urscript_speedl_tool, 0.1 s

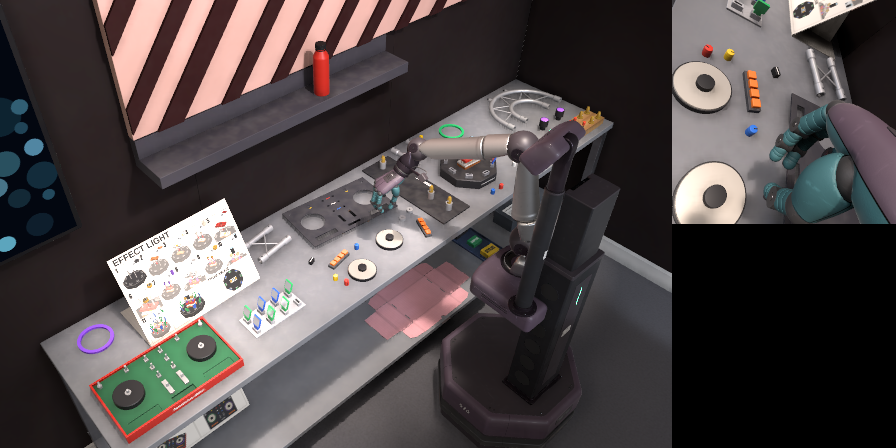R 160 1436 1690, 0 100 1, -94 0 -33, 20, tips 15 29 124, 24 64 125, 7 65 125, -10 40 66, -21 39 60. Base. Camera 1588, -1 67 75, 100 1 0

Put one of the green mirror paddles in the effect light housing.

speedl(in_tool([0.084, 0.267, 0.016, -0.11, -0.07, -0.25]), a=5)
rq_move(202)
set_thumb([0.000, 0.000, 0.000])
set_index([0.000, 0.000, 0.000])
set_middle([0.000, 0.000, 0.000])
set_ring([0.000, 0.000, 0.000])
set_little([0.000, 0.000, 0.000])
set_base([0.000, 0.000, 0.00])
